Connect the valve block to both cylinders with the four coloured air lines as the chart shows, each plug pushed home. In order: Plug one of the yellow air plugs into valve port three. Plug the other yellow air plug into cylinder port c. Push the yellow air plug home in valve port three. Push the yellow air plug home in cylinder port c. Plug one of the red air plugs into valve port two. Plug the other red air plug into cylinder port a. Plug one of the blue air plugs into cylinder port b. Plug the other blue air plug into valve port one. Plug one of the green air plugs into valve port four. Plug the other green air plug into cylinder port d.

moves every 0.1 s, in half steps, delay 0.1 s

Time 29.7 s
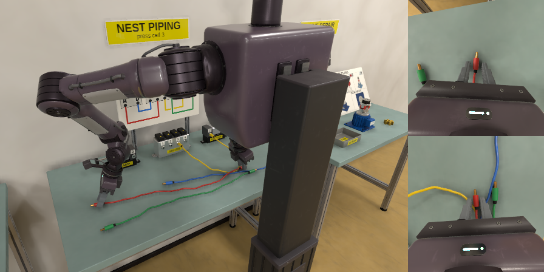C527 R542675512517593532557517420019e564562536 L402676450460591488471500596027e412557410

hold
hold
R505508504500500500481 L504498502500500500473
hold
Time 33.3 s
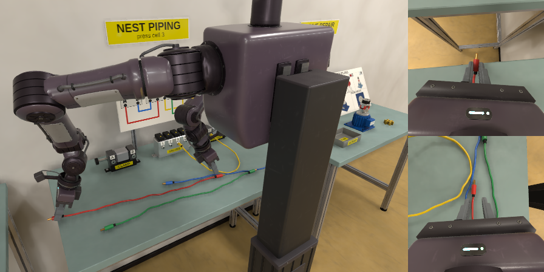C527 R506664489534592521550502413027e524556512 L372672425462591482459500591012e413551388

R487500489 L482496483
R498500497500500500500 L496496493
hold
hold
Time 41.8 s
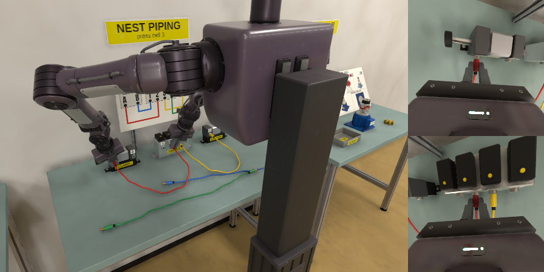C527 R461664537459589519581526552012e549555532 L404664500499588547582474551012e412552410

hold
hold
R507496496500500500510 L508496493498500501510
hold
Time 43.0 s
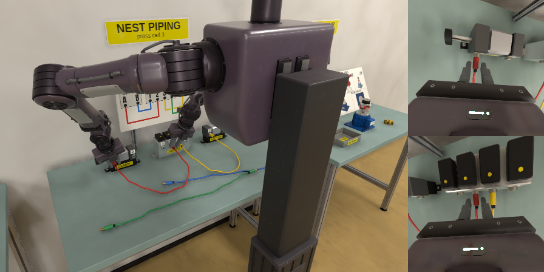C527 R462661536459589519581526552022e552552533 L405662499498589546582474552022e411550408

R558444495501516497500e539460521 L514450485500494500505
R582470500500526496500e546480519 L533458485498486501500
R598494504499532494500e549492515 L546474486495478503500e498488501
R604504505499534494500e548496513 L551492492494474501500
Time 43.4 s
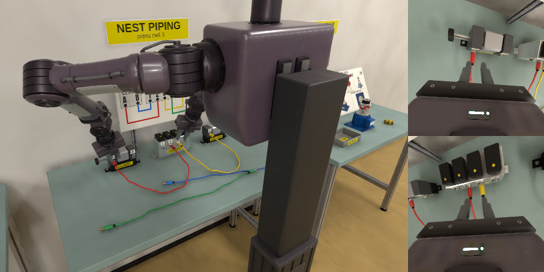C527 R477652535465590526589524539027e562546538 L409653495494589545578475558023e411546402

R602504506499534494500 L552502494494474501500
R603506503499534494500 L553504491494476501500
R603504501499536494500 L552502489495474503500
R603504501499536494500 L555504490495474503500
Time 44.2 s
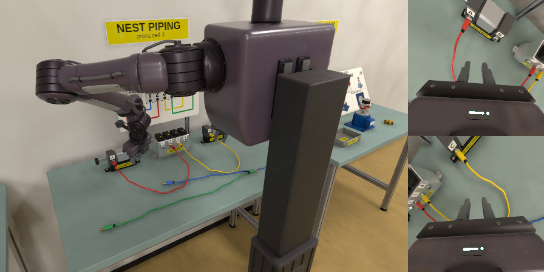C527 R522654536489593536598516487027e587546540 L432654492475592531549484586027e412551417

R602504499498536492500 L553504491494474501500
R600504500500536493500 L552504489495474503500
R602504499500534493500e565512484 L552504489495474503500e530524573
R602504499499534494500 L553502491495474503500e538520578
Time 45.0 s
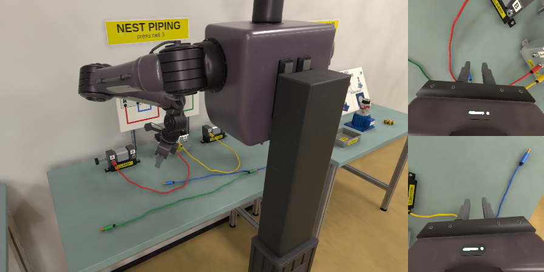C527 R568656537517593532578507438027e617547531 L456657488464593511511493599027e427559447

R598502496500534493500 L551504488495474503500e558496568
R601504497500534493500 L547508488495472503500e557488564
R594508497499534494500 L539512488495474503500e554488554
R583516499499534494500 L529520487494476501500e547498539
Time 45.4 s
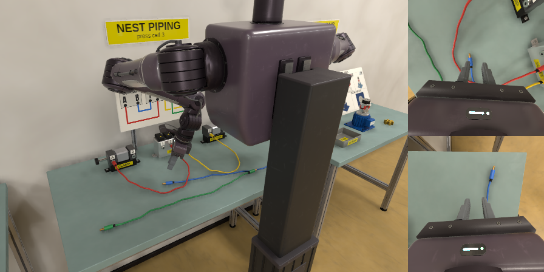C527 R590657536529592525559503419027e630546521 L467658486460592499491497600027e439557461

R568524501499530494500 L516526488496478500500e537504527
R542526500500522496500 L502524492498486501500e521500515
R519522500501512497500e495514503 L494518494500492500500e512500509
hold
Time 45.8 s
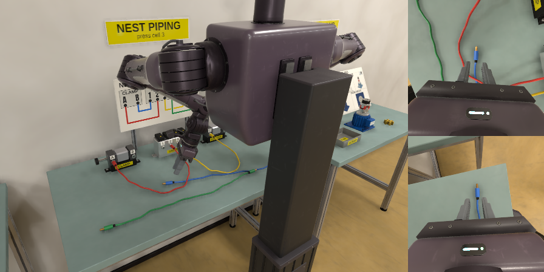C527 R603663537537591517542500409027e632548519 L470663484460591491478500597027e445557465

hold
R501496497500500500500
R501498497
hold
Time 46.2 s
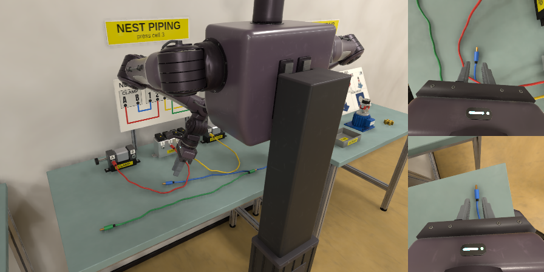C527 R604664537537591517541500409027e632548519 L469664484460591491477500597027e445557465

hold
hold
R498498497 L496500498
R496498498 L493500500
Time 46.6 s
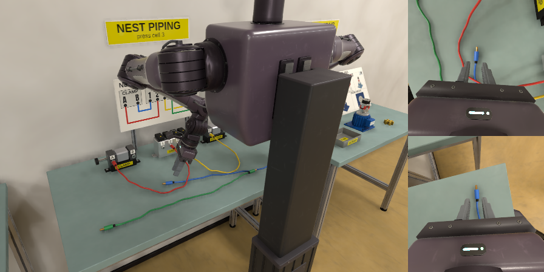C527 R603664537537591517541500409027e632548519 L469664484460591491477500597027e444557465

hold
hold
hold
R505516497 L494516494e508500505
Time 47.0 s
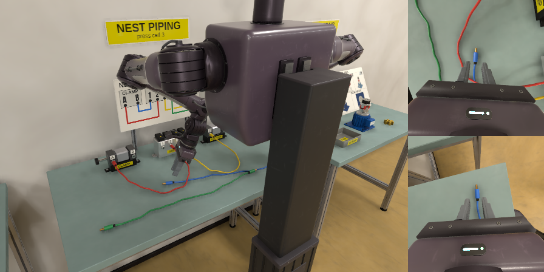C527 R603664537537591517541500409027e631548520 L469664484460591491477500597027e444557465

R512532497 L487534494500498500500e509508504
R513540499 L484540493
R513540502 L483540492499498498500
R513534502 L484536493
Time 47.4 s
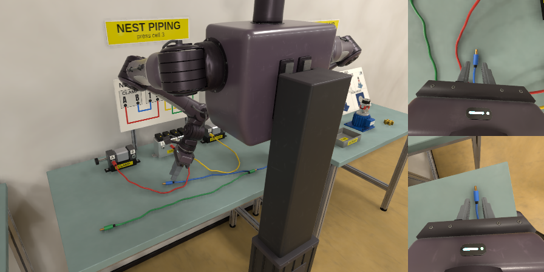C527 R606671537537591517541500409027e629551521 L466671483460591490476500597027e445560464

R511526503 L487528494
R507514500 L492514495
hold
hold
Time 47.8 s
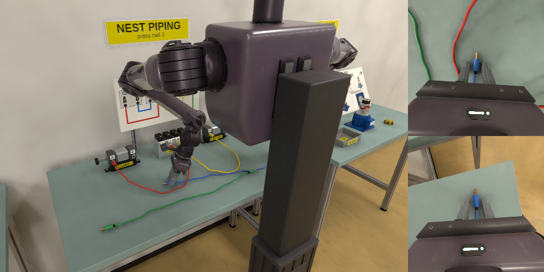C527 R608676538537591517541500409027e628552522 L464676483461591489475500597027e445562463

R499498498500502500473 L498500497500500500473
hold
hold
hold
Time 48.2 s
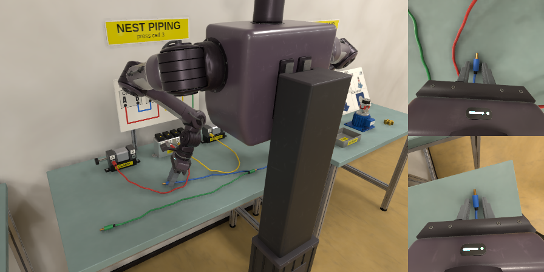C527 R608676538537591516540500408026e628552522 L464676483461591490475500597023e445562463

hold
hold
L501500497
hold
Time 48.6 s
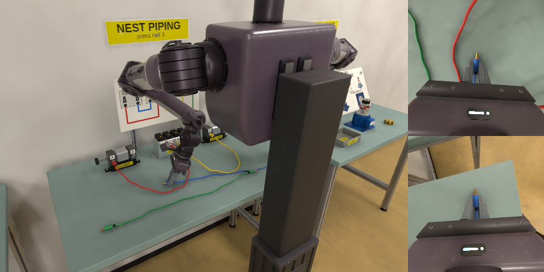C527 R608676538537591516540500409012e628552522 L463676483460591490475500597012e445562463

hold
R485486495501494502500 L497490499502504499500
R469474488501486502500 L492480502502508499500
R448460480502480503500 L483466506502512499500
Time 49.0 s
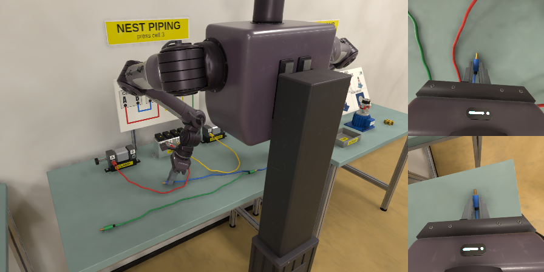C527 R604674537535592518545500411012e629551522 L463674483461591491478500598012e443560463

R433448475502474503500 L477456509504518500500
R423440474502468503500 L474452511506522499500
R417438471501466506500 L474452511505524497500
R412440471501466506500 L474454511505524497500
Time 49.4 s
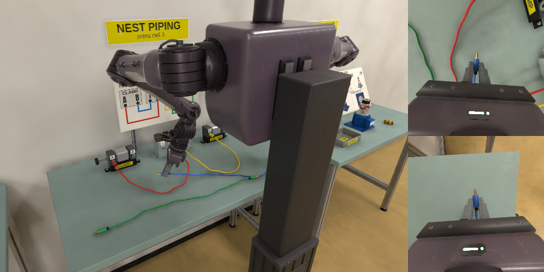C527 R588661532526593527564504424012e628550522 L457664486461592501494497600012e436550460

R411444472503466505500e455498534 L476460510505526497500
R406452475503466505500 L475466508506526499500
R400462478500464504500 L475470508506526499500e462478460
R395472482500464504500 L476472507505526497500e456492447
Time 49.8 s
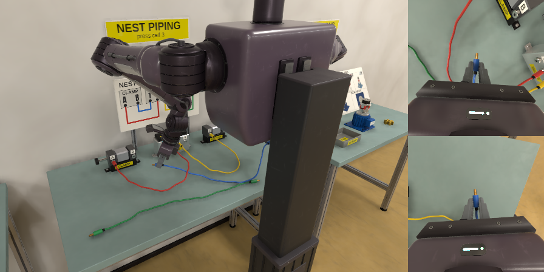C527 R567651527514593534582508444012e616550530 L452656489464592512514492599012e428543453

R392480484501464506500 L478476506505524497500e456500443
R392488484501466506500 L480480505506524499500e461502444
R390494485502466508500e408496525 L480482505506526499500e466498441
R393498485502466508500e409490520 L481486504506526499500e469494441
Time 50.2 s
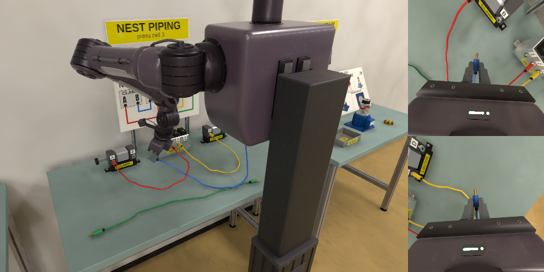C527 R542648524500593537594512468012e596552537 L447652491469592523533488594012e420542440

R389494487501466506500e418494512 L481488504505526497500e472498442
R391494486501466506500e428502504 L481492504505526497500e473504437
R391496486501464506500e437502501 L481492504506526499500e478510436
R391496486501464506500e445506498 L483494506506526499500e480510440
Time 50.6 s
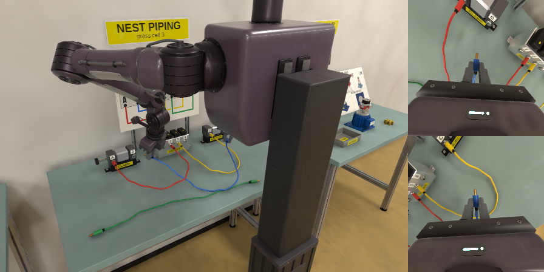C527 R518648522487592537598516495012e579551539 L442650493476592532551484585012e414543426

R393494485502466508500e453512496 L482496509505526497500e487506447
R394496487502466508500 L480502510505526497500e490508452
R392498488500466507500 L480506510506526499500e492512456
R394506492500466507500 L478512513506526499500e495510468
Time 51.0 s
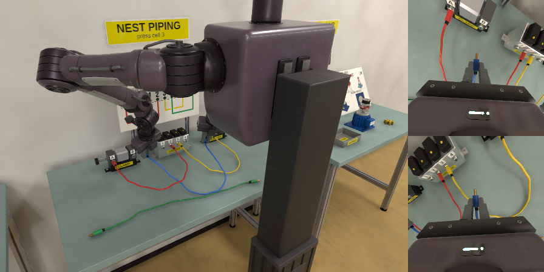C527 R493647520473591532596521521012e567553538 L438651495485590540566479572012e411545415

R396516495502468508500 L475520517505526497500
R403532502501470506500 L473530521505524497500
R410544510501474506500 L472538524506522499500e504530502
R422552514501478506500 L478540525504518500500e506534513
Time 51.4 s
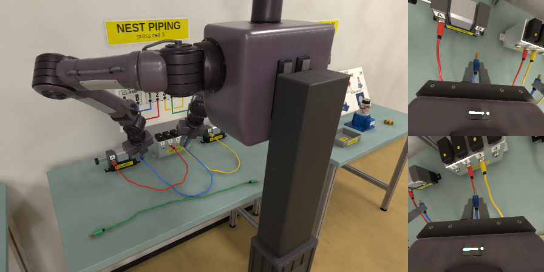C527 R470654520463589526587524543012e555556534 L431657500495589546578475558012e411548413

R435554516500482504500 L484538519502512499500e506526522
R454542514499488503500 L489526513
R475526508499492503500 L495516508501504502500
R493512504 L499508503
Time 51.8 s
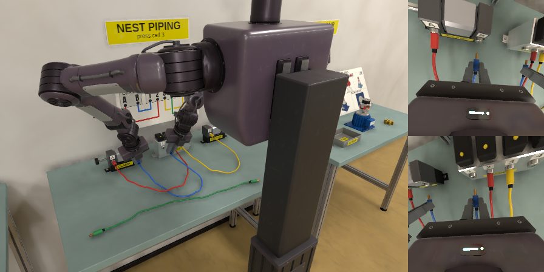C527 R458664523459588522582526552012e548561530 L428664504498588547581474552012e412552416

R503502501 L503500501500500500500
hold
hold
hold
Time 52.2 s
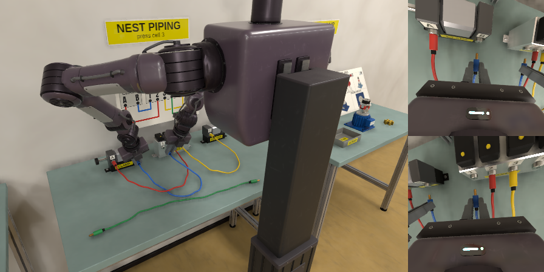C527 R458664523458588522582526552012e548561529 L428665504498588547581474552012e412553416

hold
R504500500
R507500500 L504498500
hold
L504498500
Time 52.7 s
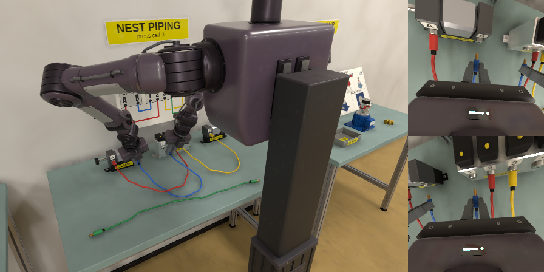C527 R458664523458588522582526552012e548561530 L428665504498588547581474552012e413553416

hold
hold
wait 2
R497496507499498498500 L498494508499500498500
R489496513496498498500 L493492516496500498500
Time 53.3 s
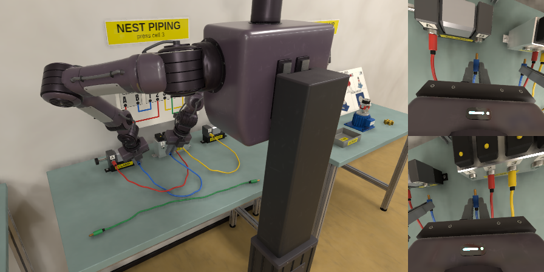C527 R458664524459589521581525552012e548561529 L428664505498589547581474552012e413553417

R487498517 L491494520
R488500519 L490498518
R492498517 L493498516500502500500
R494496513 L494496513
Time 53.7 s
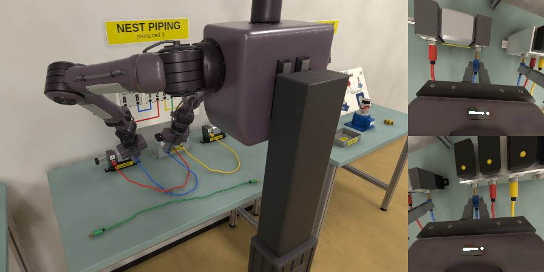C527 R455664528459589520581526552012e546561529 L425664509499589545581474552012e413553420

R494496513 L494496513
R492496514 L492496514
R490496518 L490496518
R487498522 L487496524
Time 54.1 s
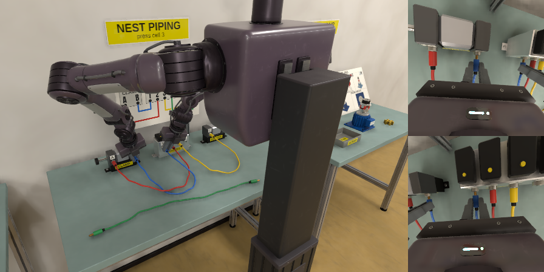C527 R454664530460590519581525552012e545561528 L424664511500590544582474552012e414553423

R488498523 L487496524
R485498525 L485496525504498502500
L485498525
R492498517 L490496518
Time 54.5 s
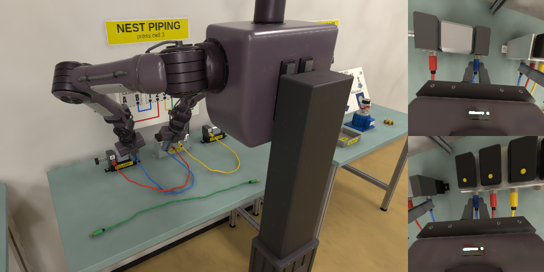C527 R453664531460590518581525552012e543562527 L423664512500590544582474552012e415554425

R499498505 L497496507
R504498495 L502496496
R508496493 L504496495
L504496495
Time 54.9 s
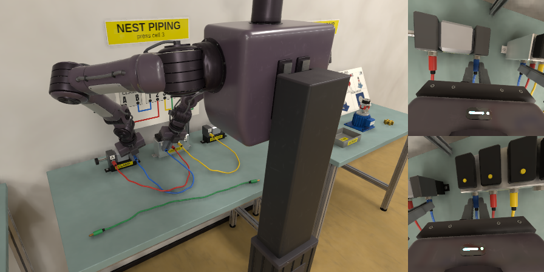C527 R453664531459589520581526552012e545561528 L423664512500589545581474552012e414553422

hold
hold
R507496496500500500510 L505496497501500502510
hold
L504496495500500500500
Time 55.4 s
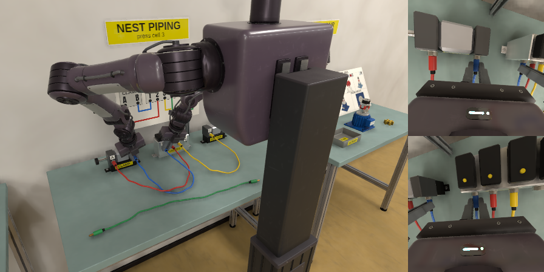C527 R453664531459589520581526552012e545561528 L423664512499589545582474552012e414553422

hold
L503496498
hold
R502492499 L502492499
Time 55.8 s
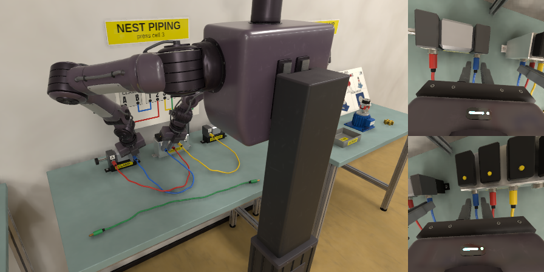C527 R454664531459589520581526552022e545561528 L423664511499589545581474552022e414553422

R505476497e501482506 L502478496
R519456493500504500505e511472514 L501460486500498500505
R539442483501512497500e524468520 L503444470498492501500
R553450475501522497500e521478515 L504448456498484501500
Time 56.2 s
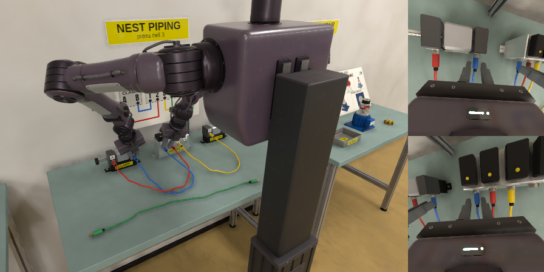C527 R456658530460589521583525550022e549556531 L423658509499589545581474553022e412549416

R560476471498530497500 L501472443497476502500
R564496471497534495500 L497492437494470501500
R564504471498536492500 L497502437494468501500e498496473
R564506471499538494500 L498506438494468501500e498496478
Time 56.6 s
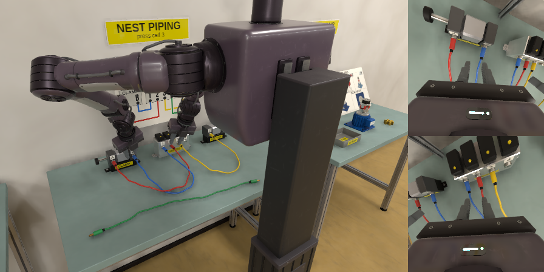C527 R469653523468591528593523529027e552556533 L422652497489590541569477569027e411546407

R566504470499538494500 L499504437494468501500
R567504468499536494500 L500502434494468501500
R566504467499536494500 L500502434494468501500
R566504467498536492500e488512491 L500504434494468501500
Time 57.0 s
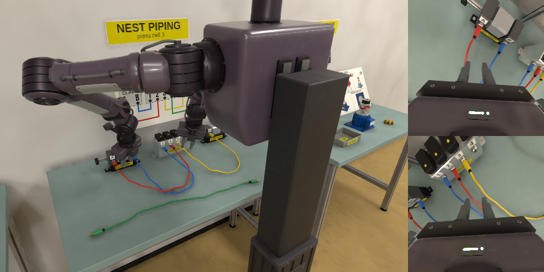C527 R483654516481592534598519502027e553562532 L421654482479592533550481585027e411547400

R566504467498536492500e473492491 L498504436494468501500
R566504467499536494500e470480493 L498504436494468501500
R565504465499536494500e467476492 L500502434495468503500
R566504467498538492500e470476493 L500502434493468504500
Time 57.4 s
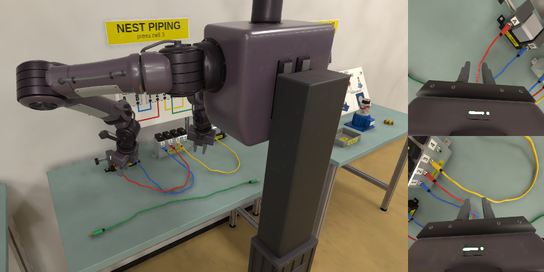C527 R497655509495593536596515474027e548558530 L420655468471593523527485595027e411547394

R566502467498538492500e471476492 L500504434492468502500
R565502465497536495500e473474491 L500504434494468501500
R565504465497536495500e475476489 L500502434494468501500
R565504465499536494500e476476491 L502502433494468501500
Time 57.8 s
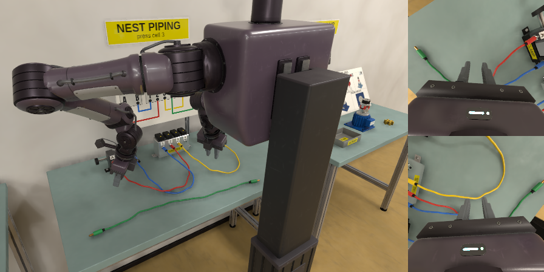C527 R511656502509594533585510448027e542553528 L420656453465593510503490599027e412547391

R565502465499536494500e478478490 L503502435494468501500
R567502464498538492500e480478491 L502502433494468501500
R565502465496538493500e482476490 L500502434494468501500
R564504463497536495500e487480494 L501504436494468501500
